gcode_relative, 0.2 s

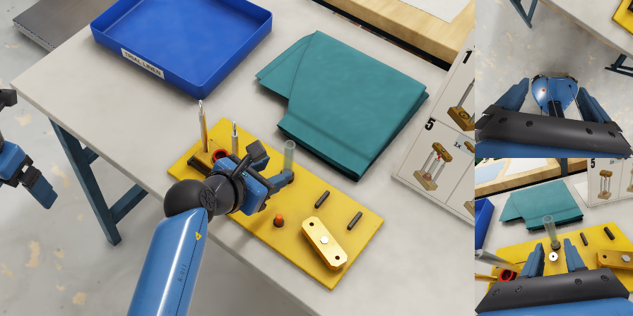R 626 -252 82, 75 -36 -56, -43 -90 0, 39. L 444 121 131, 8 -9 -99, -11 -99 9, 94. Base. Camera 108 -373 912, 53 19 -83, 31 -95 -2

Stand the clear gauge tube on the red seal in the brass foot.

T1 G91 G1 X11.3 Y-5.0 Z-5.5 A-0.2 B-0.4 C0.0 S36.4
